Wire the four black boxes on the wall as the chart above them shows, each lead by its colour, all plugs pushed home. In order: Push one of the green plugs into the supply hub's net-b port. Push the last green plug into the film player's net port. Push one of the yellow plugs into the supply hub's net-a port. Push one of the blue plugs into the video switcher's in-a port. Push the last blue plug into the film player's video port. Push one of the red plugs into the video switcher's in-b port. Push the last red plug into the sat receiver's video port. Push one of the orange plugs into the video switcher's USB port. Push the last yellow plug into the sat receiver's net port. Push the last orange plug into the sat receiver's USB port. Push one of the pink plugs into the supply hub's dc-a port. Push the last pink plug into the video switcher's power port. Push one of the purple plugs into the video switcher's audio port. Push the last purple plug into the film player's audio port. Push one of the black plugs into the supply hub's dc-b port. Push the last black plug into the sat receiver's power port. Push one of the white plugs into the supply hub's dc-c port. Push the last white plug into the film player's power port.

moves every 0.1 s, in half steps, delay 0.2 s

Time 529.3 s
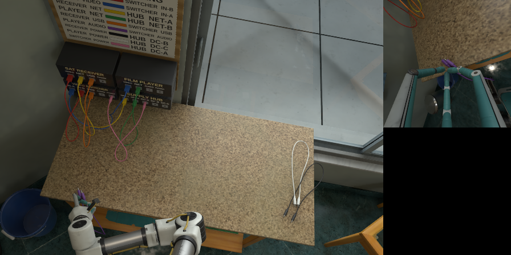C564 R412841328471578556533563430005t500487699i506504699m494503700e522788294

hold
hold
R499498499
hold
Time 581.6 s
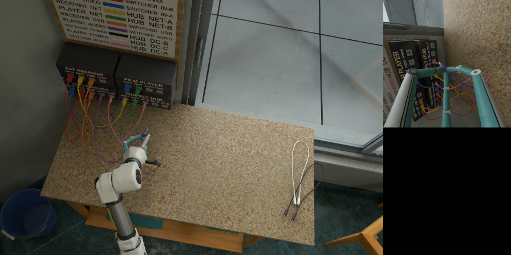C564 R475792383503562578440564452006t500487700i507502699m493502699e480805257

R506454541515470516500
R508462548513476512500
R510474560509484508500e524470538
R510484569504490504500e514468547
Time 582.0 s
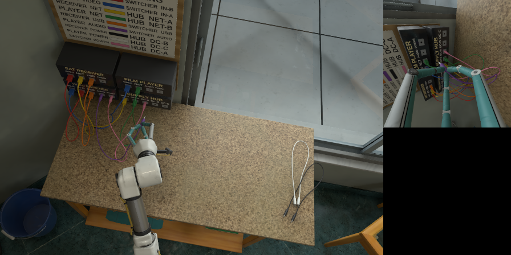C564 R474783390481554582444563446006t500487700i507502699m493502699e488802260

R510492572e505466551
R510496569e502466548
R510496558e502470540
R506496544e500476530
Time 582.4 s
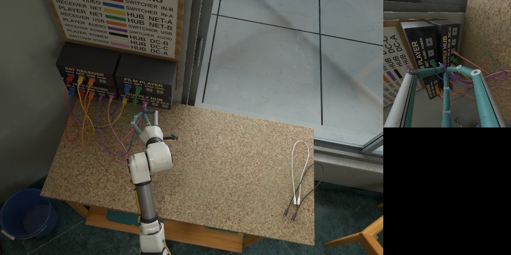C564 R476780402474551582446562444006t500487700i507502699m493502699e491797267

R503496524
hold
hold
hold
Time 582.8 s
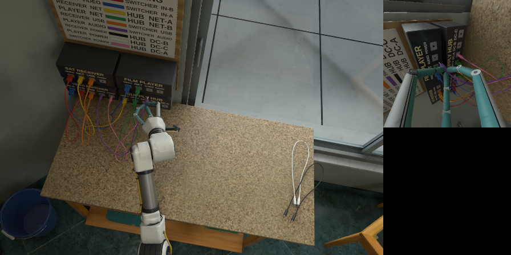C564 R478780410474551582446562444006t500487700i507502699m493502699e491792273

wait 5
R496496499
hold
hold
hold
R499496501
R500496506
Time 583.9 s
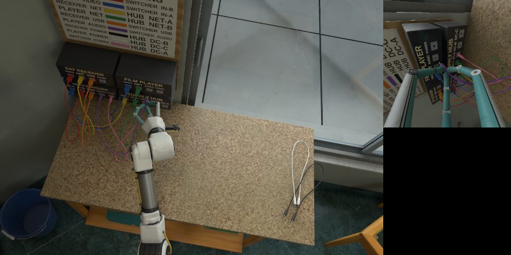C564 R477780410475551582446563444006t500487700i507502699m493502699e491792273

R502494513497498500500
R504494517496498502500
R504492520494498500500
R504494522494498500500
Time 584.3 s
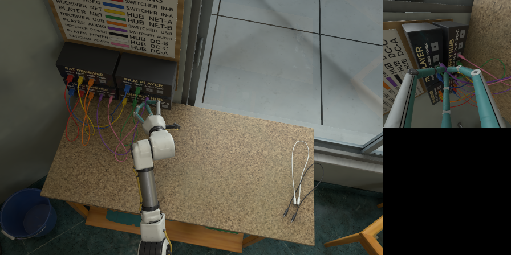C564 R478780412474552582446562443006t500487700i507502699m493502699e491791274

R502494521
R501494517497498500500
R498498511
R496498510499500501500
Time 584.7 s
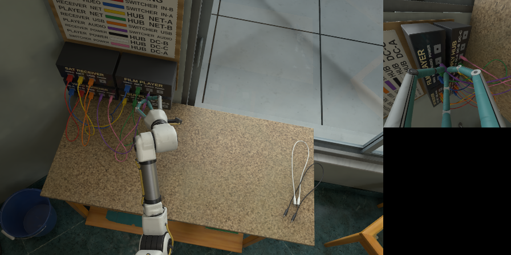C564 R479780416473554580446560441006t500487700i507502699m493502699e492787279

R496500507
R495498506
R496498504
R496496504
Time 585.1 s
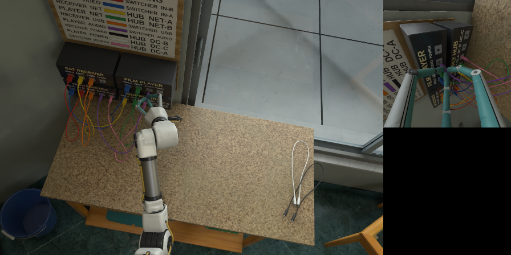C564 R478780418472555579446559440006t500487700i507502699m493502699e492785281

R499496504
hold
R499496501
hold
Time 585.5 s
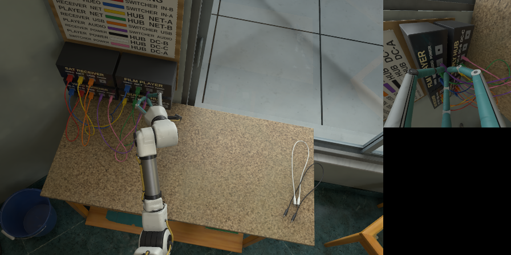C564 R478780419472555579446559440006t500487700i507502699m493502699e492784281

hold
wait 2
R497498500503502497500
R496500499508508497500
R494502497515514495500
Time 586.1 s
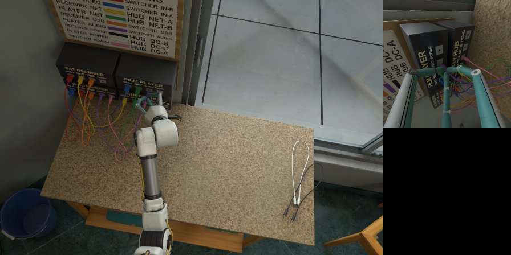C564 R478780419472555579446559440006t500487700i507502699m493502699e492784281

R493502496521522495500e459544468
R491504495527526492500e444552460
R490504496531530490500
R491504498531530490500
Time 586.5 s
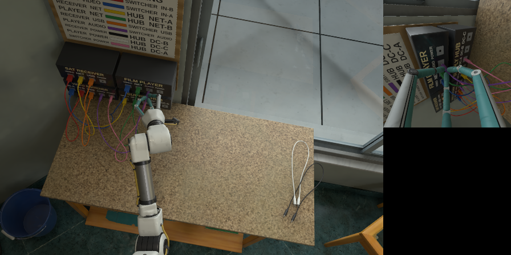C564 R479780419481548586443565451006t500487700i507502699m493502699e489789278

R493502499528526493500
R494500503521520495500
R498500509514512497500
R502498513508508497500
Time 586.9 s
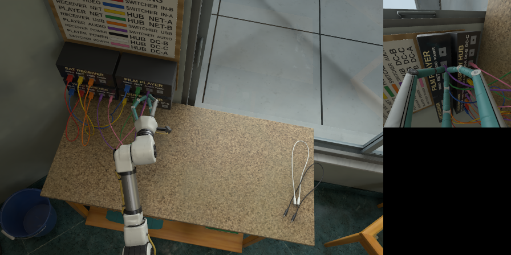C564 R479780419498533594439575472006t500487700i507502699m493502699e478797271

R503500514
R505496515
R505496518
R504496520m512494496
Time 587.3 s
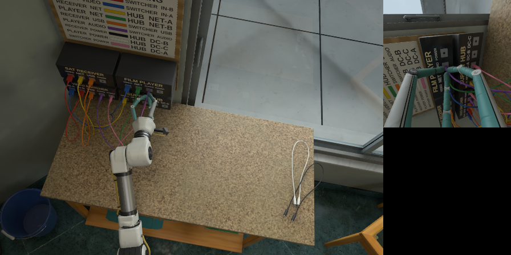C564 R479779420502529596440577478006t500487700i508503699m493503699e473798270

R504498520i486495496
hold
Ri487496496m512495496
R502496510
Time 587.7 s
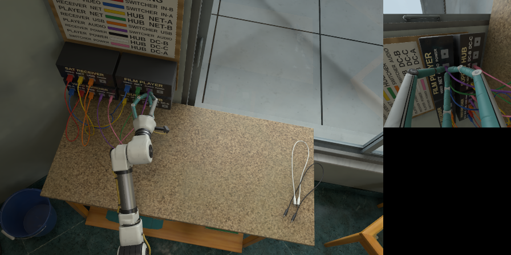C564 R479780422502529596440576478007t500487700i509504699m493504699e473797271

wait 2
R500496508i493498498m506497498
R500496506i499500500m500500501
R500496500t500499500i501500500m499500500
R498496493t500498500i501501500m498500500
R499494483t500497500i502501500m497500500
R497488470t500498500m498501500e499512483
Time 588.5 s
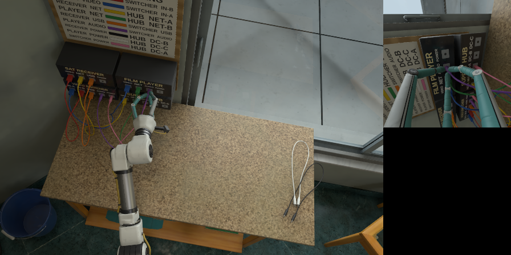C564 R480779422502529596439577478009t500487700i510505700m493506699e474797271

R499480450t500501500i502502500m496502500e502518474
R498472436t500501500e506522467
R499462421e512524460
R499458412e512524457
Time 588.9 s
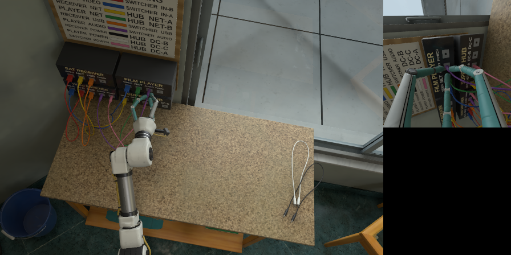C564 R480778418503529596439577478014t500484700i512506700m490506699e474799268

R500454408m499500500e512522457
R499458412e511520461
R498466428e511514470
R497474446e508510480
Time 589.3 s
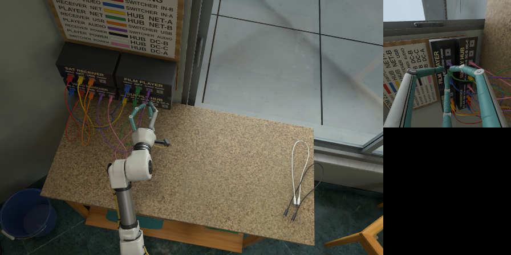C564 R480771403503529596439577479016t500485700i513507700m488508699e475804261

R497482470
hold
R498496496
hold
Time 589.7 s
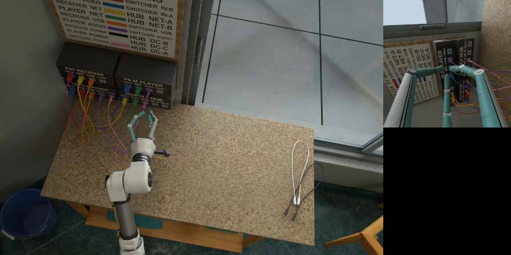C564 R481766393503529596440577479016t500485700i513507700m487507699e476806256

hold
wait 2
R496496480
R495494461
R495492431e504518457
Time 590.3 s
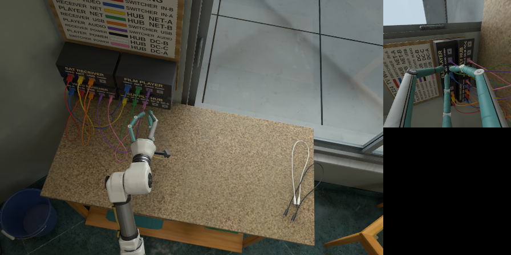C564 R481766393503529596440577479016t500485700i513507700m487507699e476806256

R496488410e503522443
R496488394e504524433
R496488394e505522432
R497490411e504518442
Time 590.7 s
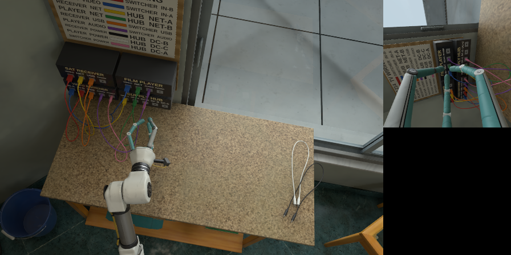C564 R481765383503529596439577479016t500485700i513507700m487507699e477809250

R497492432e504512457
R497494462
hold
hold
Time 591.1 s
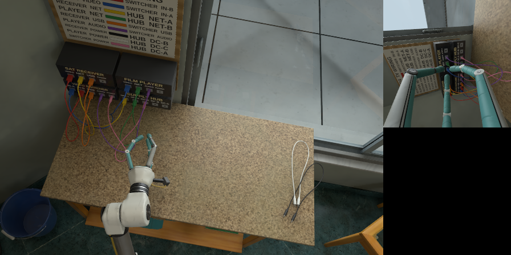C564 R481764367503529596440577479016t500485700i513507700m487507699e477812239

hold
hold
B501497500
R497498497 B502491500
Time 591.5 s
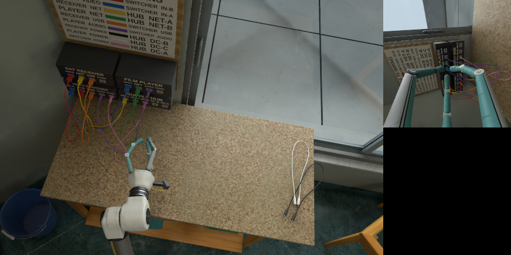C564 R481764365503529596440577479016t500485700i513507700m487507699e477813238

B503484500
B504477500
B506470500
B507464500
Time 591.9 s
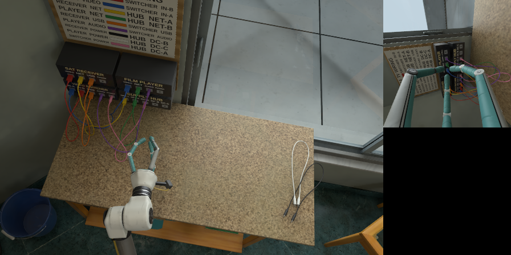C564 R484764365503529596440577479016t500485700i513507700m487507699e481813238

B508459500
B509455500
B510450500
B510445500
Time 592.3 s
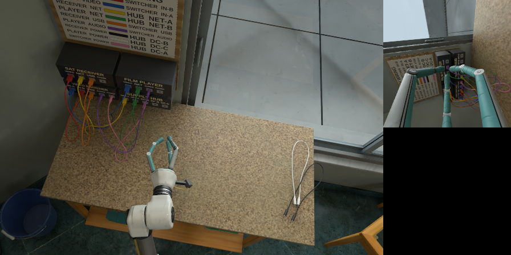C564 R502764366503529596440577479016t500485700i513507700m487507699e497813239

B511440500
B512436500
B513434500
B513432500
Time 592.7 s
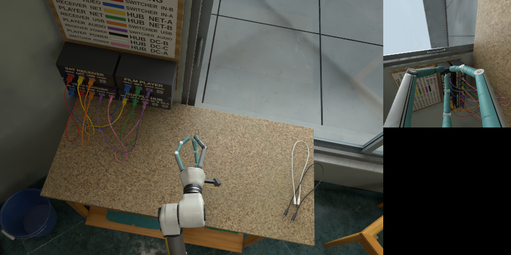C564 R526764368503529596440577479016t500485700i513507700m487507699e520813240

B514430500
B514428500
B514428500
B514428500
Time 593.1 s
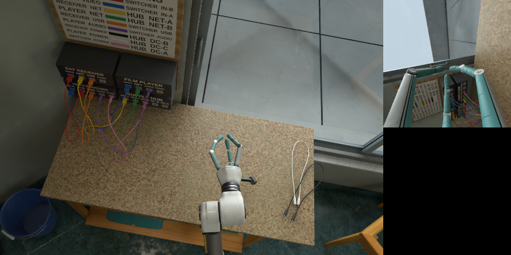C564 R557764370503529596440577479016t500485700i513507700m487507699e550813243

B514429500
B513431500
B513433500
B512435500
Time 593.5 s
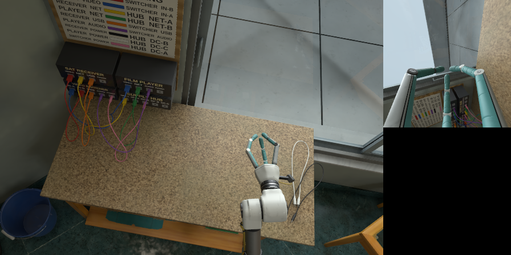C564 R589764373503529596439577479016t500485700i513507700m487507699e582813245

B512438500
B511442500
B510447500
B509451500
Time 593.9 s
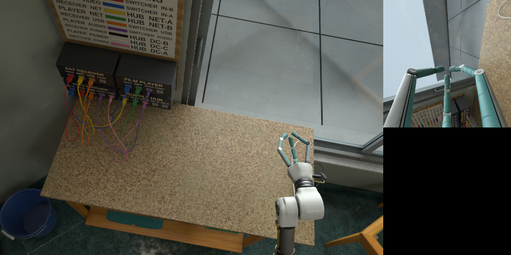C564 R617764375503529596439577479016t500485700i513507700m487507699e610813247

B509456500
B507462500
B506468500
B505474500
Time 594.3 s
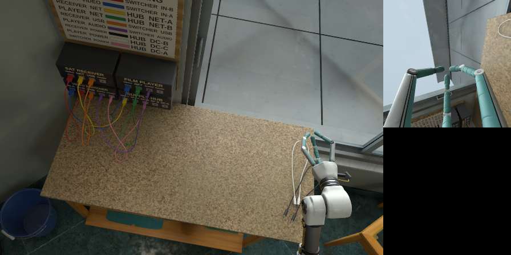C564 R638764376503529596439577479016t500485700i513507700m487507699e632813249

B504481500
B502488500
B501494500
hold
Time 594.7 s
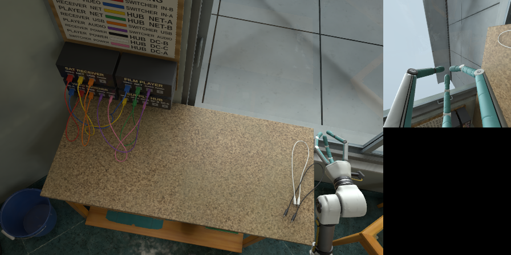C564 R649764377503529596439577478016t500485700i513507700m487507699e643813250

hold
hold
hold
hold
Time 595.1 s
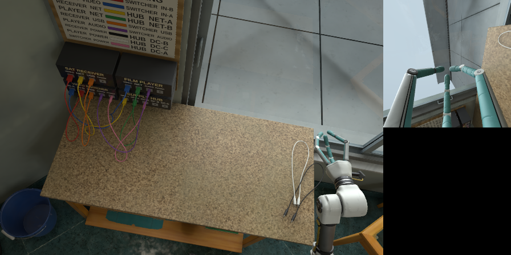C564 R648764377503529596440577479016t500485700i513507700m487507699e645813250

R501502493503500494500
R498506487506498487500
R495512479512498475500
R494516471514498467500
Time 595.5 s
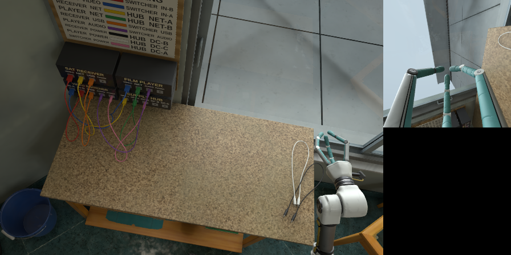C564 R649764377503528596441578479016t500485700i513507700m487507699e645813249

R493518466517498461500e517510407
R494520465518496460500e517506402
R494522465519492458500e524502400
R495522463518490460500e535496399
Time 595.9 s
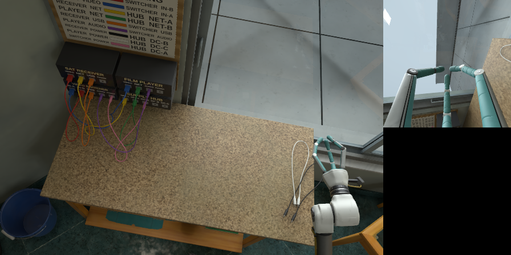C564 R649767372506519598458589485016t500485700i513507700m487507699e648814238

R495522461515484460500
R494522459514480461500
R495522458511476461500
R495522458510474463500e624446421
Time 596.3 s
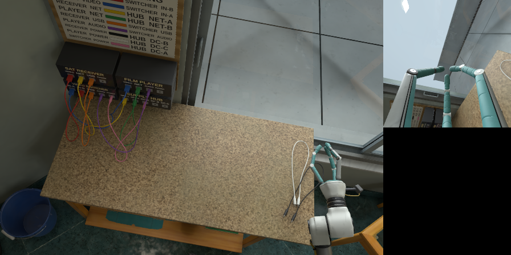C564 R648770366503508600482598493017t500485700i513507700m487507699e654814221

R495520461507472463500
R495520463504470463500
R497516468503470464500
R497514470501472463500
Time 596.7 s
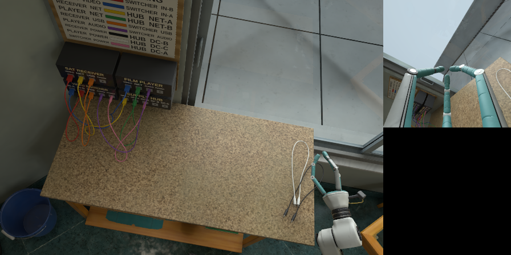C564 R647774359488503599506600497017t500485700i513507700m487507699e674806207

R497512473500472462500e621404483
R496514475500472462500e616396492
R498514479498470463500e608394501
R499516483500468465500e594396507
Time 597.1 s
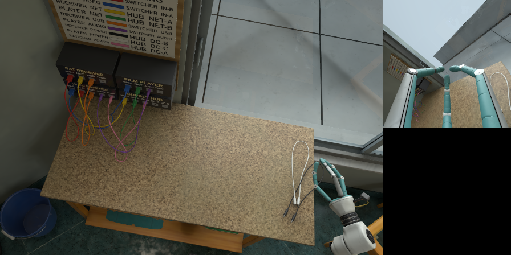C564 R646777354472507596528596501017t500485700i513507700m487507699e695792202

R501516487498466466500
R501520490498466466500
R501520493499466469500
R500520494499466469500
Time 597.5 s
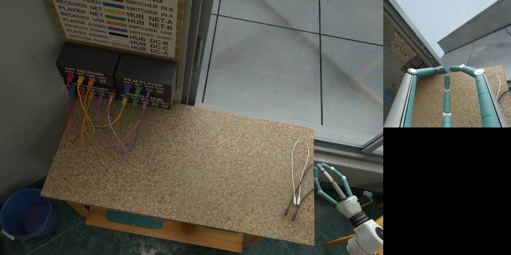C564 R645781350457515589547588508017t500485700i513507700m487507699e712774204

R498520496499464469500
R498520496497464468500
R500520497497464468500
R498520496497464470500
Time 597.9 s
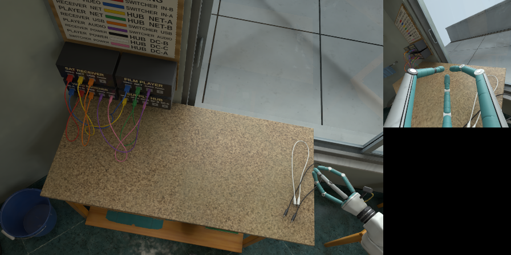C564 R645786349443525578560577519017t500485700i513507700m487507699e724756211

R498520496499466472500
R498522496497466473500
R500528494495464476500
R500536492492460479500
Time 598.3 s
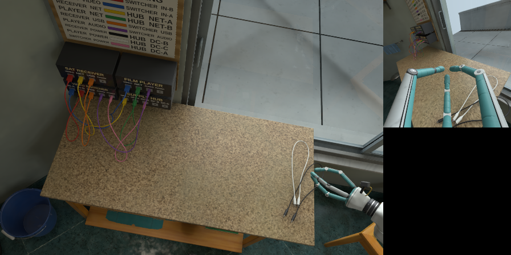C564 R644791347433537565568566533017t500485700i513507700m487507699e730741221

R500544492488458484500
R498548490487456485500
R497548492487456485500
R495546490485456484500
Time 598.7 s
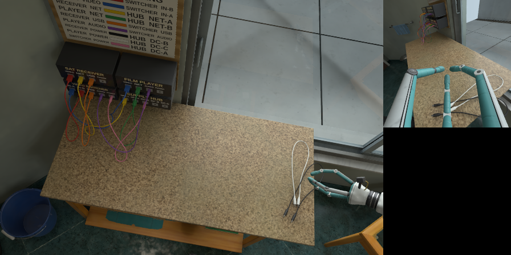C564 R644798345425547546566560546017t500485700i513507700m487507699e730742229

R494544492484458485500
R494546492482458484500
R494546492481460483500
R493544493479460481500
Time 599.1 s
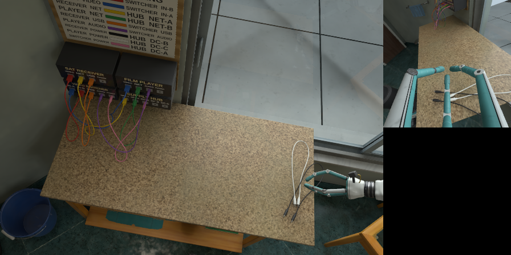C564 R644808342421557521557559557017t500485700i513507700m487507699e726750240

R491542492478462483500
R491540492476462481500
R491540492478464480500
R491540492476464478500
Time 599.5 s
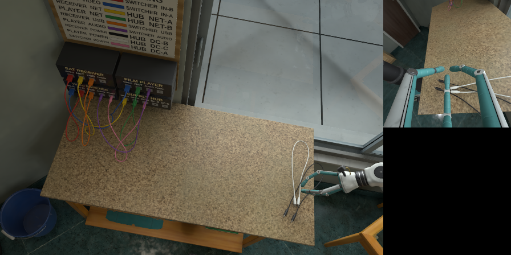C564 R643817339425566495549561562017t500485700i513507700m487507699e720756255

R490542493475466477500
R490542493473468476500
R490544493475470474500
R488544492475472474500
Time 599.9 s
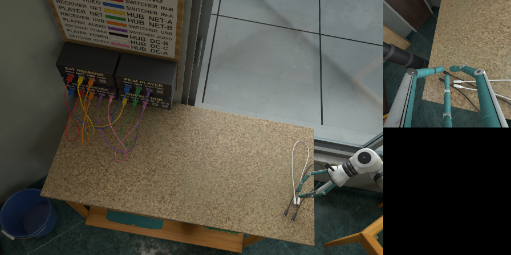C564 R643825336437572470543564563017t500485700i513507700m487507699e712759271

R490546493478476477500
R491550495482480481500
R494548495488486486500
R496542496
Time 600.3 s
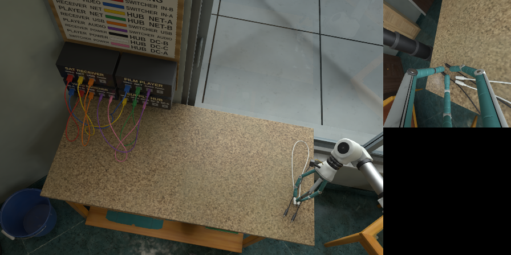C564 R642833334454573450542568560017t500485700i513507700m487507699e701760285

R498526496498496496500
R498512496
hold
hold
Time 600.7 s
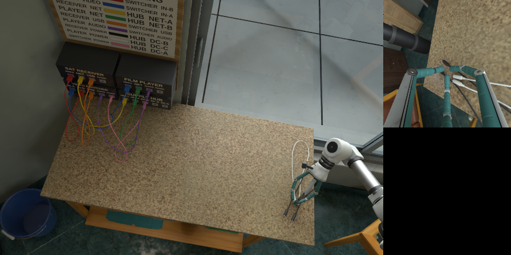C564 R642840333460573444542568559017t500485700i513507700m487507699e694762290

hold
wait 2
R505498494
R515500489500502500500
R529502480
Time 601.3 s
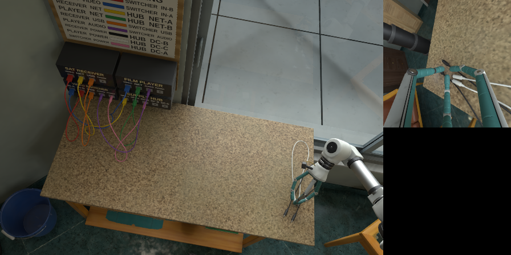C564 R642841333460573445542568560017t500485700i513507700m487507699e694763290

R536504476500504500500
R534502477
R527502482
R516500488
